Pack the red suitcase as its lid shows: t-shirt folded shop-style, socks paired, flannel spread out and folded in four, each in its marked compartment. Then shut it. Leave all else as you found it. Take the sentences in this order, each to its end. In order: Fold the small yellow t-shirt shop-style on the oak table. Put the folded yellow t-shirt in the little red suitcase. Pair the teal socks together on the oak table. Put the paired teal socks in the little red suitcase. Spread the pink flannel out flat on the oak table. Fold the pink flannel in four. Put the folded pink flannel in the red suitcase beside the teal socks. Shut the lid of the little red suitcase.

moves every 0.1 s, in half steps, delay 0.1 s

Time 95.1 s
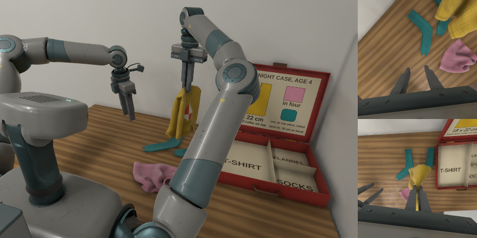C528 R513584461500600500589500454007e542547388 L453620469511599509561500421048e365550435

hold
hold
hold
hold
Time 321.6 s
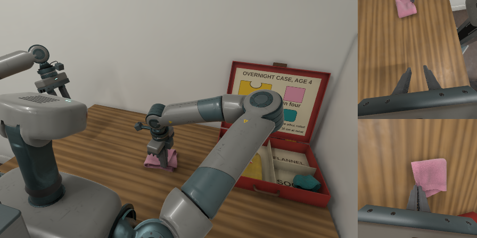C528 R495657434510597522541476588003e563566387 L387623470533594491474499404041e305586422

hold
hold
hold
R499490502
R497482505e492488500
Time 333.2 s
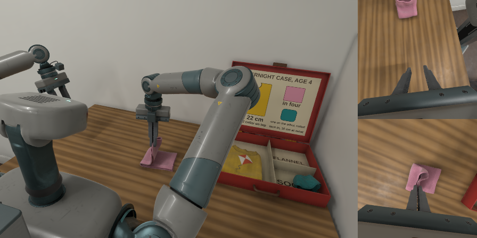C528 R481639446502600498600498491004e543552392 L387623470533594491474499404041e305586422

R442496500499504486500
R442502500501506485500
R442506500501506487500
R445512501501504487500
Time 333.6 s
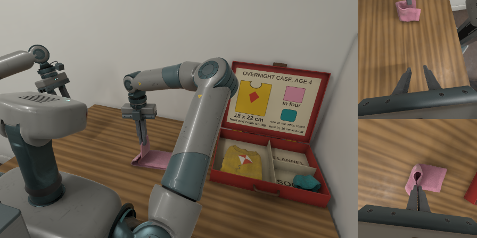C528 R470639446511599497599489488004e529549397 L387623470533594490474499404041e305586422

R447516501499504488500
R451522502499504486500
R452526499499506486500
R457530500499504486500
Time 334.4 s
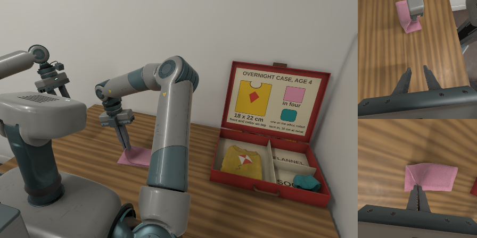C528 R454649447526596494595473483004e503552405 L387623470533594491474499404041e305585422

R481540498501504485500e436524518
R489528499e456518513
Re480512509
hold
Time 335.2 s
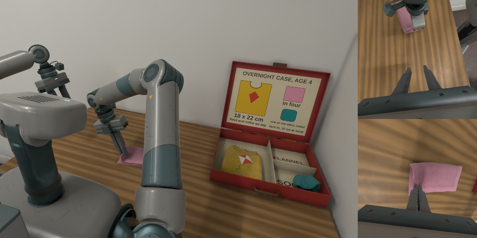C528 R451656447532595494593468481004e493555408 L387623470533594491474500404041e305585422

R498524499507498537500
R499520496508498539500
R499514496507500537500
R498506499507500535509
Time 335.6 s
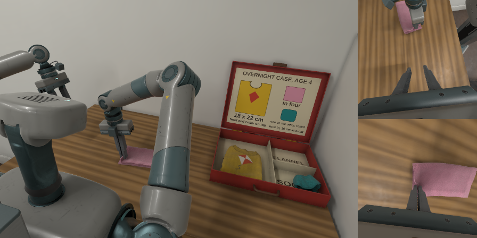C528 R450660447513599498597487482004e505556408 L387623470533594491474499404041e305585422

R496502499505500528500
R494500499503500520512
R489500499501500514500
R485498499503500512512
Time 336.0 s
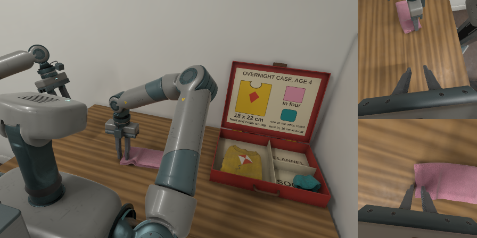C528 R449660447496600500598504482024e519558408 L387623470533594491474500404041e305586422

R484498500502500510500
R484494502502500508508
R486486501500500502500
R490478500500500498503
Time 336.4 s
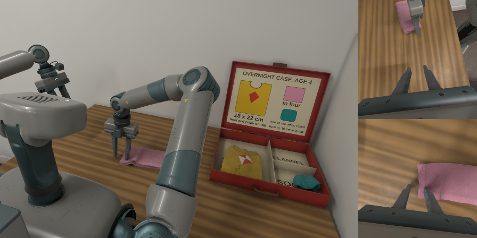C528 R446660448492600501598508482045e520559408 L387623470533594491474499404041e305586422

R496474501498500492500
R504474501497498488503
R511476503499498486500
R516476506499498486503
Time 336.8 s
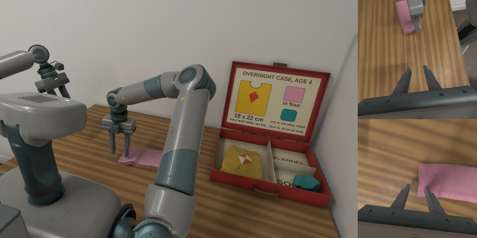C528 R446656449497600500598503482051e517557407 L387623470533594491474499404041e305586422

R518476508498498484500
R519476510498496484503
R517478510498496484500
R513482509499496486500
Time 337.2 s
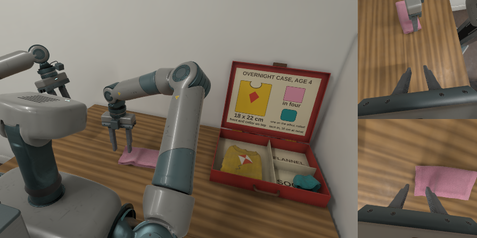C528 R449652450506600499599494484057e512555407 L387623470533594491474499404041e305586422

R510488506498498490500
R506492501499500494500
hold
hold
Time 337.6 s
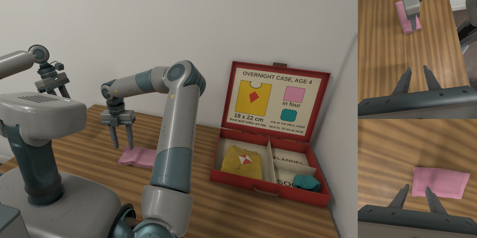C528 R450650452512599498598488485057e509555407 L387623470533594491474499404041e305586422

hold
R500506502500498500500
R503514505500494500500
R504522507
R506524507500494502500
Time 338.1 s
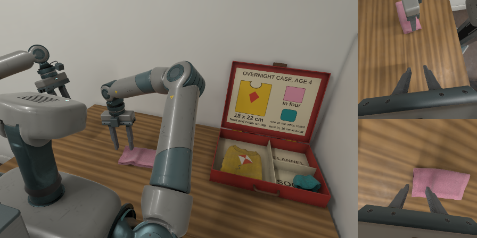C528 R450652452512599498598488487057e508556408 L387623470533594491474499404041e305586422

R503528505500494502500e497514511
R503530503e497514511
R502530501502496500500
R502528500
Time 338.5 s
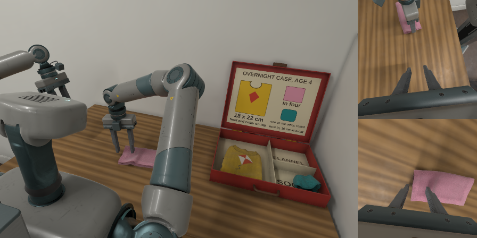C528 R451657453511599498599488490057e508558409 L387623470533594491474500404041e305585422

R502524500
R501520498
R501512498
R501506498500500500494
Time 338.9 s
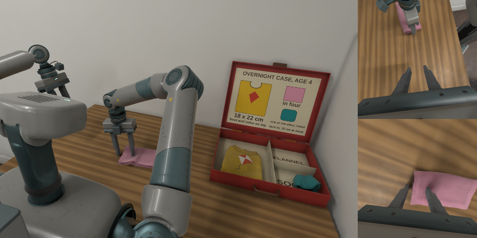C528 R451661454512599499599488490057e508560411 L387623470533594491474499404041e305585422

R503502497
R505502497500500498495
R508502498
R508500498499500496492
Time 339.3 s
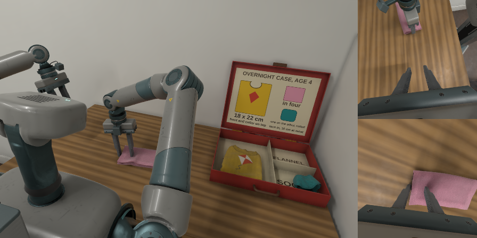C528 R451661454512599499599488490046e508560411 L387623470533594491474500404041e305585422

R510500498
R510500498499500496497
R509500496499500496500
R509500496501500496495
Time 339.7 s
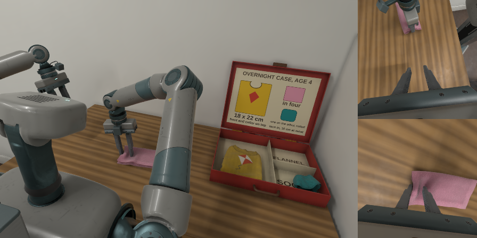C528 R452661454514599498599486491036e507560411 L387623470533594491474499404041e305585422

R509500496501500494500
R507500496501500494495
R508500498499500494500
R508500498499500494496
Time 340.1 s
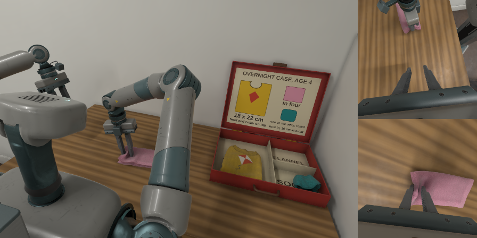C528 R453661453518598498598482491026e506559411 L387623470533594491474499404041e305585422

R510500498498500492500
R510500498500500492494
R510500498500502490500
R508500498499502488492
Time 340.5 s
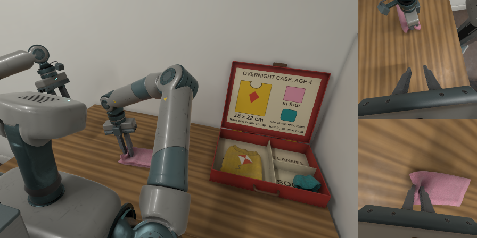C528 R455661453522598498597478491017e504559411 L387623470533594491474500404041e305585422

R509500496498500484492
R512502497499500480494
R510500498500500484494
R507502496500500490495
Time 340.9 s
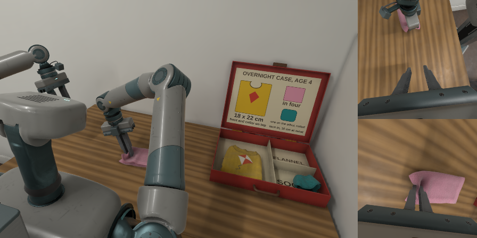C528 R456661453531595497594468490010e498559411 L387623470533594491474500404041e305585422

R505502497499500496495
R503504497500500500495
hold
R503502497
R503502497
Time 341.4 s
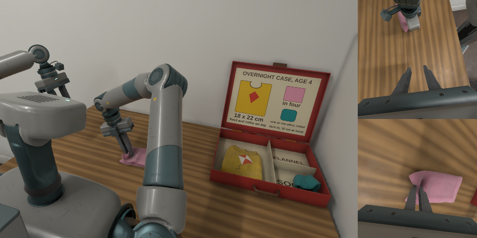C528 R456661453534594497594466490010e496559411 L387623470533594491474499404041e305585422

R503500497
R507490496499500506500
R514476497501502512500
R519464495502502518500
R523458494503502520500
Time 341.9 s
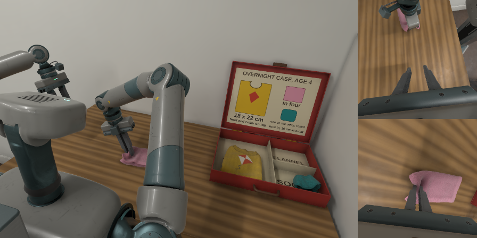C528 R457659453531595497595469490008e499558410 L387623470533594490474499404041e305585422

R527456493503502520500
R532458494503504520500
R535460493503504520500
R540462494503502520500
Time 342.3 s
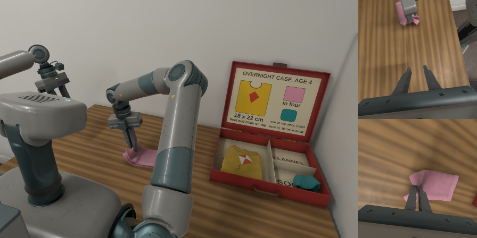C528 R462652452518598498598482488008e515554405 L387623470533594491474500404041e305585422

R544466493502502518500
R543472491502502518500
R529480493
R516490496
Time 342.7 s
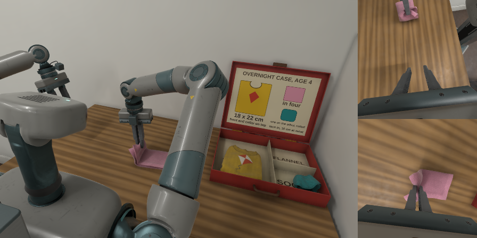C528 R468647452509600500599491487008e526553401 L387623470533594491474499404041e305585422

hold
hold
R501498498500500502500
hold
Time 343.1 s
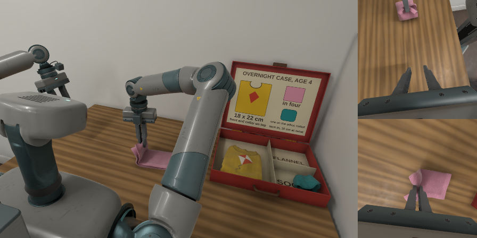C528 R470646452506600500599494487008e529553400 L387623470533594491474499404041e305586422

hold
hold
R517494496502502508500
R533488494501502514500
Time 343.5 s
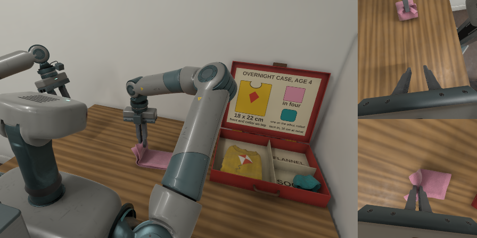C528 R470645451506600500599494487008e530553400 L387623470533594491474499404041e305586422

R548486492502502518500e573510470
R551488491503502520500
R550494492503502520500
R547498490503502520500
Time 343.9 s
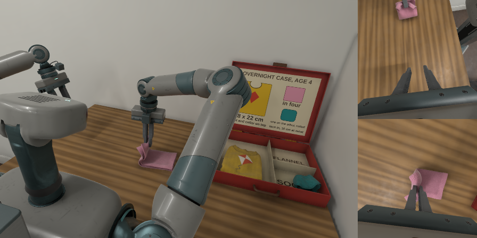C528 R477644451497600501599503486008e541554395 L387623470533594491474499404041e305586422

R543504491503504520500
R543510491502504518500
R539514492502502518500
R535518493502502518500
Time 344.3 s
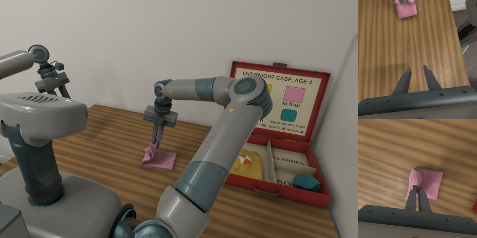C528 R485644450485599503598515484008e554559389 L387623470533594491474500404041e305586422

R532522494503502520500
R528526495503502520500
R523530494503502520500
R517530496502502518500
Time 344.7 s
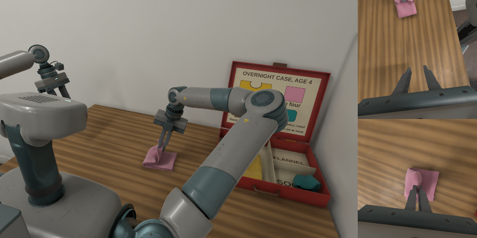C528 R491648449474596505595526483008e565566385 L387623470533594491474499404041e305586422

R510520498501502514500
hold
R501500498
hold
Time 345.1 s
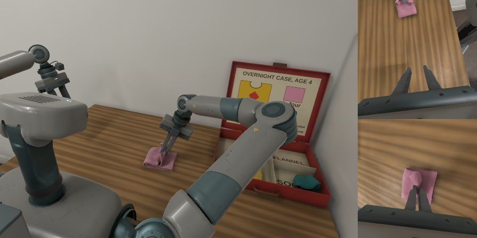C528 R493653449466594506592534482008e571572383 L387623470533594491474499404041e305586422

hold
R510508500500498490500
R518516500498496482500
R516522500496496474500
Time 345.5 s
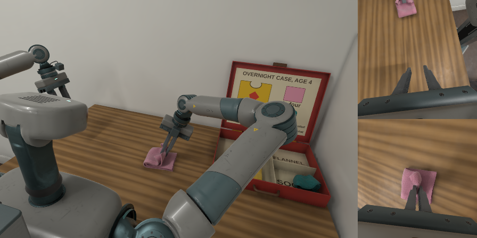C528 R494654449470595505594530483008e570571384 L387623470533594491474499404041e305586422

R510520498495498472500
R504516499497500470500e439462536
R501512498497500470500e434460535
R501508498497500472500
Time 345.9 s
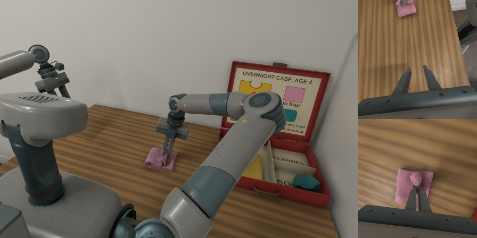C528 R495657449484599502597516483008e564567387 L387623470533594491474499404041e305586422

R501506498496500474510
R506502499497500480508
R510500498498500484515
R513498495497500488500
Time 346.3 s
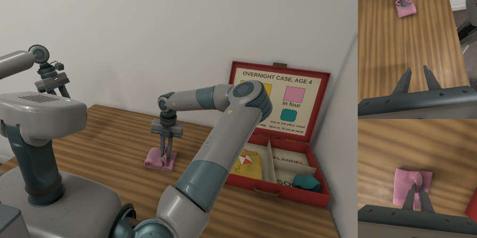C528 R495658449499600500599501483016e554562392 L387623470533594491474499404041e305586422

R517498494497500488526
R519498493498500490500
R519496495500500492514
R521496495501500494500
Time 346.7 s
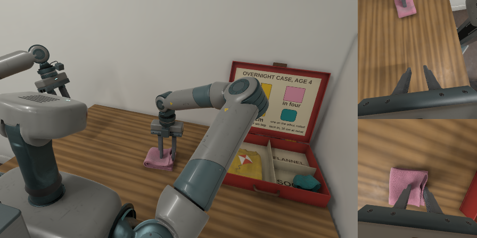C528 R498658448505600499598494483054e551560393 L387623470533594491474499404041e305586422

R521496495499500494512
R519498495499500496500
R517498496
hold
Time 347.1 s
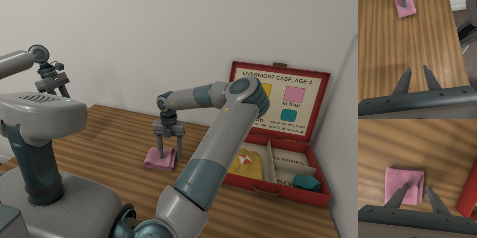C528 R501657448508600498598492483068e551559392 L387623470533594491474499404041e305586422

R507498496
hold
hold
R503492497
R505484497
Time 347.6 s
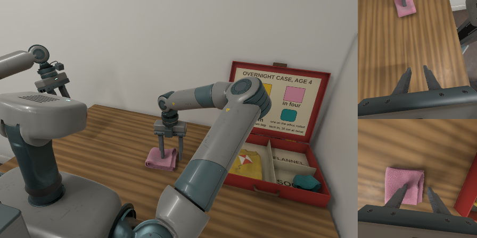C528 R502657448508600498598492483068e552559391 L387623470533594491474499404041e305586422

R508476498
R512476497
R516476496
R521476493
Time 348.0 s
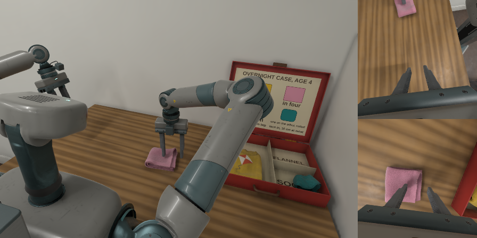C528 R504654447508600498598491483068e553558390 L387623470533594491474499404041e305586422

R525478494
R527480493
R532484494
R531486492
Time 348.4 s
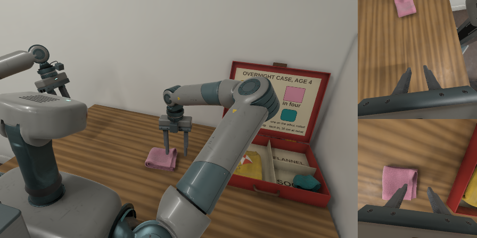C528 R508650447508600498598492483068e556557387 L387623470533594491474499404041e305586422

R523490494
hold
hold
hold
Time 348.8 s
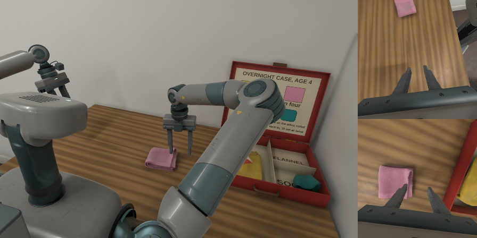C528 R511649446508600498598492483068e558557384 L387623470533594491474499404041e305586422

R492492500500500500506e485492506
R482486502500500498512
R470480503
R466480504501500496506
